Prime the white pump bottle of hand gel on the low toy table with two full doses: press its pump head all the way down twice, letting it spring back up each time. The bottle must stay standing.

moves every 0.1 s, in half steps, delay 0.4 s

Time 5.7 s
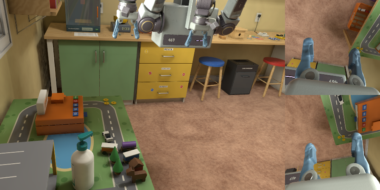C526 R488552476500600500403500476072e526486523 L565562506500600500403500476072e615491536

hold
B500495505
B502483518
B504467534
B506454547
B508447554
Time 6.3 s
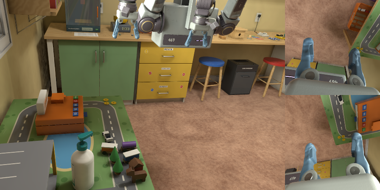C526 R488552476500600500403500476072e526486522 L565562506500600500403500476072e615491536

B508447555
B507453549
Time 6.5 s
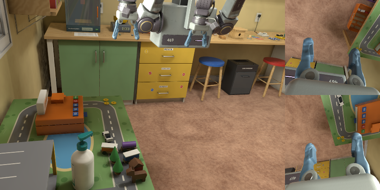C526 R487552471500600500404500471072e522486519 L563562504500600500404500471072e611491537

B505465537
B502481521
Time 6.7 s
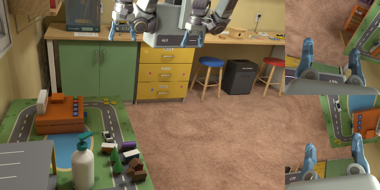C526 R484552461500600500407500464072e516486512 L557562500500600500407500464072e603491537

hold
hold
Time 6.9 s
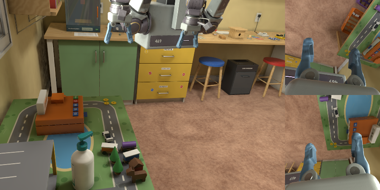C526 R482552451499600500410500456072e510486504 L552562496500600500410500456072e595491536

hold
hold
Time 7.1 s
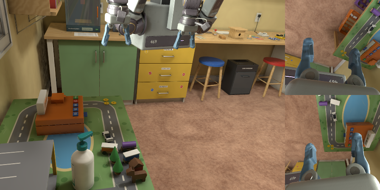C526 R482552446499600500412500453072e508486501 L549562494500600500412500453072e591491535

hold
hold
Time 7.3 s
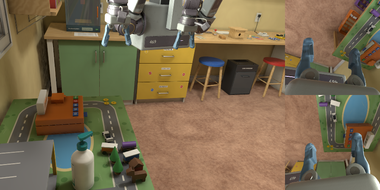C526 R483552447500600500412500453072e508486501 L550562495500600500412500453072e591491536

R495510481500504500460
R487520460497506499460
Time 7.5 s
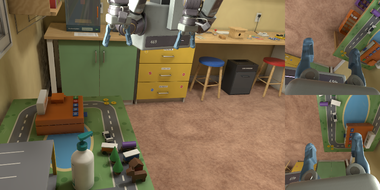C526 R483552447500600500412500453072e508486501 L550562494500600500412500453072e592491536

R479532435496510500460
R475542418495514498500
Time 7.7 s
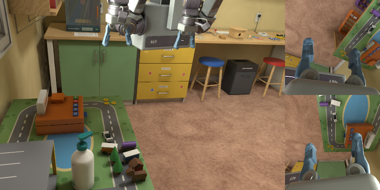C526 R483552447500600500412500453072e508486501 L550562495500600500412500453072e592491536

R470552404493516498460
R467560397493518498460
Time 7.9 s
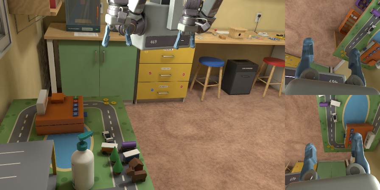C526 R482554444500600500411500455072e507487498 L550562495500600500412500453072e591491536

R465566393491518499460
R466570395490520497460
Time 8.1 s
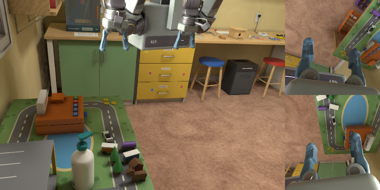C526 R480557438500600499409500458060e503488493 L550562494500600500412500453072e591491536

R467576397490520497466
R468582401490520497500
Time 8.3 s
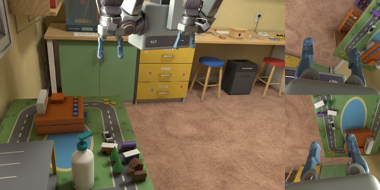C526 R477562429501600498407500462043e499491485 L550562494500600500412500453072e592491536

R470588406491518499500
R473592414491518499500
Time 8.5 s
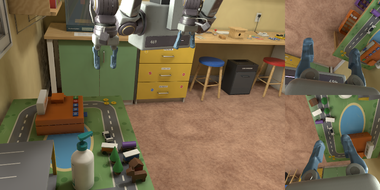C526 R474568420501600496405500468025e494495478 L550562494500600500412500453072e591491536

R477594423491518499500
R479592435490518497500
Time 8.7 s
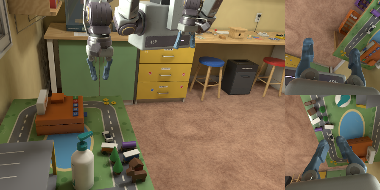C526 R471574411502600494404500473007e489501471 L550562494500600500412500453072e592491536

R484584453491514499500
R487570466493512498500
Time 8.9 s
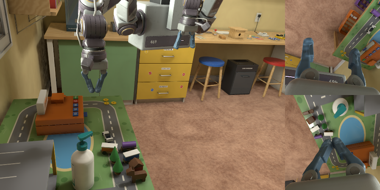C526 R469582404502600492402500478000e485508465 L550562494500600500412500453072e591491536

R492552479494508500500
R497534486496506500500
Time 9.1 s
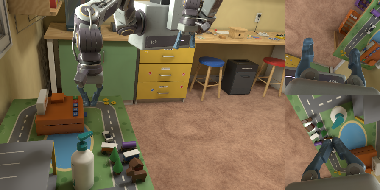C526 R467590398502599490401500484000e481516461 L550562494500600500412500453072e591491536

hold
R499508498
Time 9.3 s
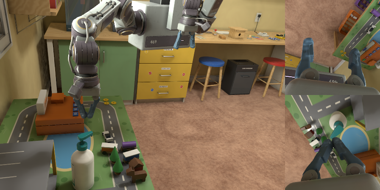C526 R466597395501599488401500487000e479522459 L550562494500600500412500453072e591491536

hold
hold
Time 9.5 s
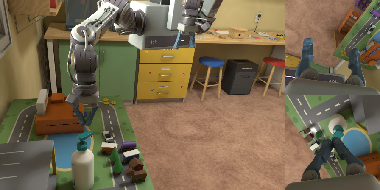C526 R466601393501599487401500489000e479524458 L550562494500600500412500453072e591491536

hold
R494510502
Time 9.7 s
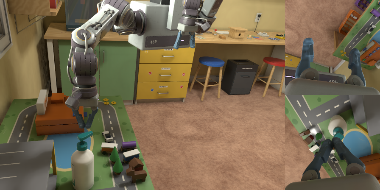C526 R466601393501599486401500490000e479525458 L550562494500600500412500453072e591491536

R490522506
R485534510
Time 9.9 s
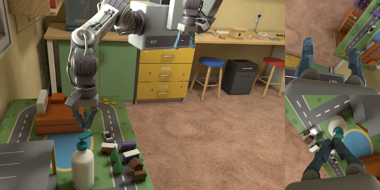C526 R465601393501599486401500490000e479525458 L550562494500600500412500453072e591491536

R485536510
R490534508
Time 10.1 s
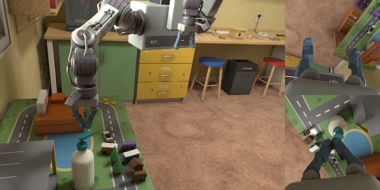C526 R465601393501599486401500490000e479525458 L550562494500600500412500453072e591491536

R493530505
R497530503
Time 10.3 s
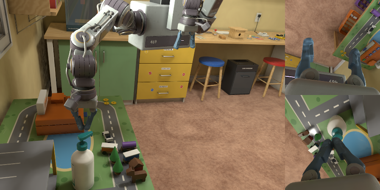C526 R464605394501599486401500490000e478526457 L550562494500600500412500453072e591491536

R500530504
R502528506
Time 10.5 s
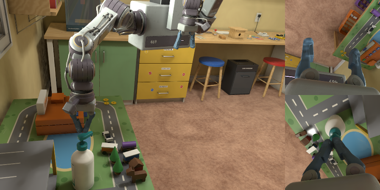C526 R463607395501599486401500490000e478527457 L550562494500600500412500453072e591491536

R503528507
R501528508
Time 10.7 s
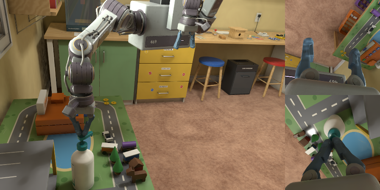C526 R463610395501599486401500490000e478529456 L550562494500600500412500453072e591491536

R502526510
R502522510
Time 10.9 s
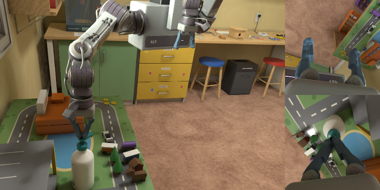C526 R463612395501599486401500490000e478530456 L550562494500600500412500453072e591491536

hold
hold
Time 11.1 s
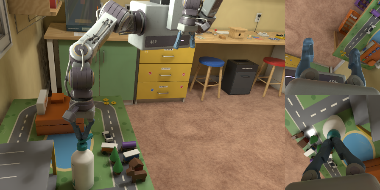C526 R463613395501599486401500490000e478530456 L550562494500600500412500453072e591491536

R502506506
R501494504
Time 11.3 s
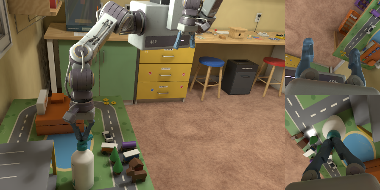C526 R463614395501599485401500490000e479531456 L550562494500600500412500453072e591491536

R500482500
R499474498
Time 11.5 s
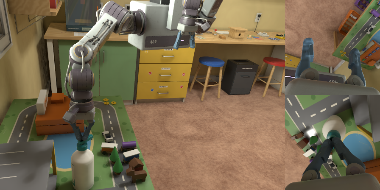C526 R463614395501599485401500490000e479531456 L550562494500600500412500453072e591491536

R499476498
R499482498
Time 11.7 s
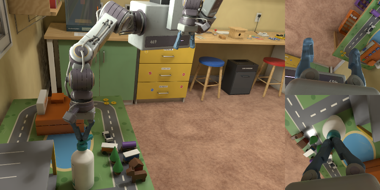C526 R463613395501599486401500490000e478530456 L550562494500600500412500453072e591491536

R500494500
R500506500
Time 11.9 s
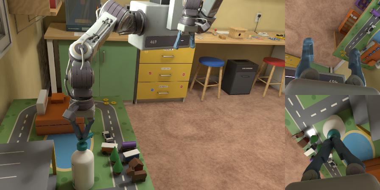C526 R463611395501599486401500490000e478529456 L550562494500600500412500453072e591491536

R501518502
R501524504
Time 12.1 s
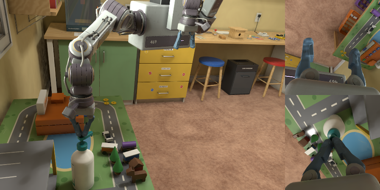C526 R463609395501599486401500490000e478528457 L550562494500600500412500453072e591491536

R502528506
R501528508
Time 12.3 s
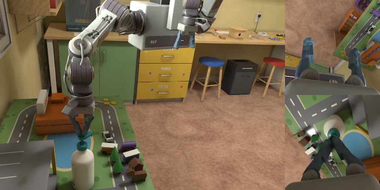C526 R463609395501599486401500490000e478528457 L550562494500600500412500453072e591491536

R501528508
R502528510
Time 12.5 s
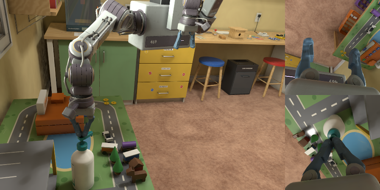C526 R463611395501599486401500490000e478529456 L550562494500600500412500453072e591491536

hold
R502520510
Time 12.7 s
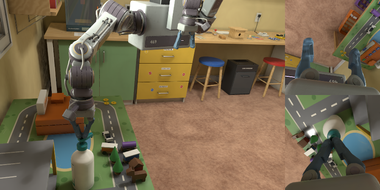C526 R463612395501599486401500490000e478530456 L550562494500600500412500453072e591491536

hold
hold
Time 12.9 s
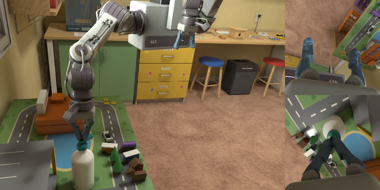C526 R463613395501599485401500490000e478531456 L550562494500600500412500453072e591491536

R500506506
R501494504
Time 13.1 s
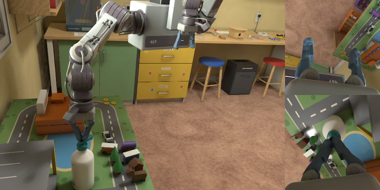C526 R463614395501599485401500490000e479530456 L550562494500600500412500453072e591491536

R501478502
R500464500502500499540
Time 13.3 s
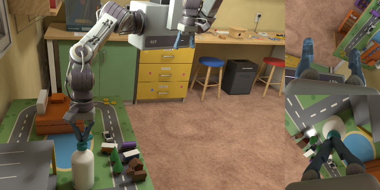C526 R463614395501599485401500490000e478531456 L550562494500600500412500453072e591491536

R501448504500500500540
R502430506500500500540
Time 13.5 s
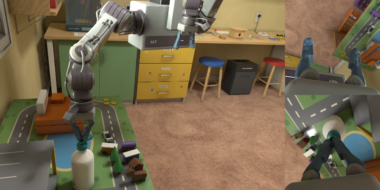C526 R463613395501599486401500490000e478530456 L550562494500600500412500453072e591491536

R506416515500500500540
R509412524500500500540
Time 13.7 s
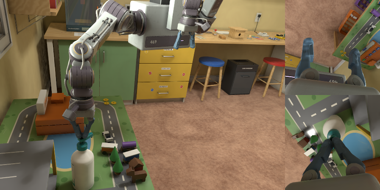C526 R463610395501599486401500490000e478529457 L550562494500600500412500453072e591491536

R515418535500500500540
R517430538502500499540e533440530
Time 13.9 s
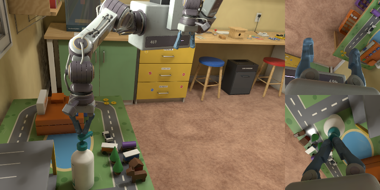C526 R463605396501599486401500489007e479525458 L550562495500600500412500453072e591491536

R515448535502500499539
R511466528
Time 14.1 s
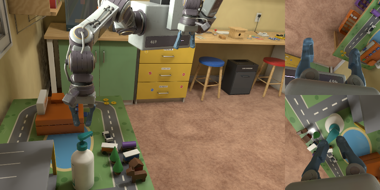C526 R463597397501599485401500489024e480518460 L550562494500600500412500453072e591491536

R506482517
R504492509
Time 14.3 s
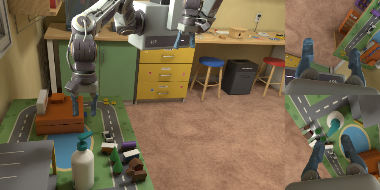C526 R465589401501599485401500489047e483512463 L550562494500600500412500453072e591491536

hold
hold
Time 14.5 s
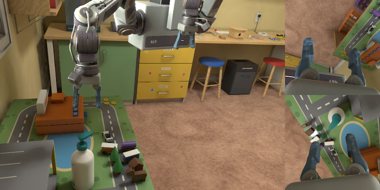C526 R466587403502599485401500490060e485509465 L550562494500600500412500453072e591491536

hold
hold
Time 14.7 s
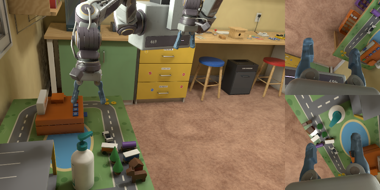C526 R466586404502599486401500489072e486508465 L550562494500600500412500453072e591491536

hold
hold
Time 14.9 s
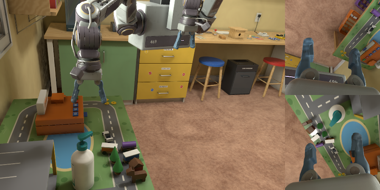C526 R466586404502599486401500489072e486508465 L550562494500600500412500453072e591491536

hold
hold
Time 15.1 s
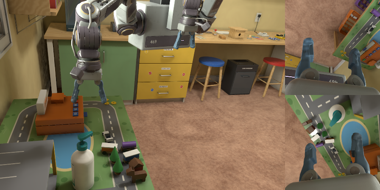C526 R466586404502599486401500489072e486508465 L550562494500600500412500453072e591491536

hold
hold
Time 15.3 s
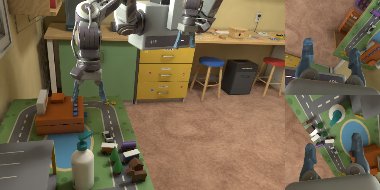C526 R466586404502599486401500489072e486508465 L550562494500600500412500453072e591491536

hold
hold
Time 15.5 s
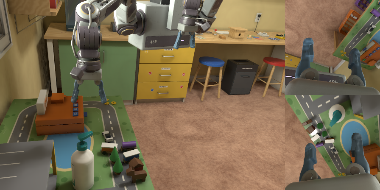C526 R466586404502599486401500489072e486508465 L550562494500600500412500453072e591491536

hold
hold
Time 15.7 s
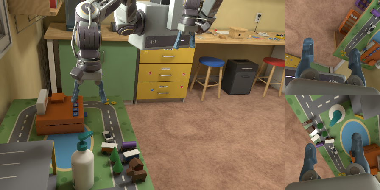C526 R466586404502599486401500489072e486508465 L550562494500600500412500453072e591491536

hold
hold
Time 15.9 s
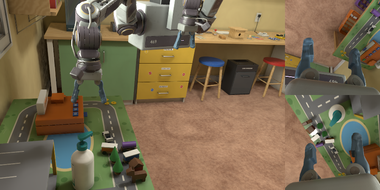C526 R466586404502599486401500489072e486508465 L550562494500600500412500453072e591491536

hold
hold
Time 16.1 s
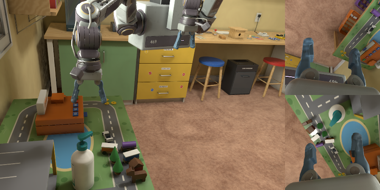C526 R466586404502599486401500489072e486508465 L550562494500600500412500453072e591491536

done
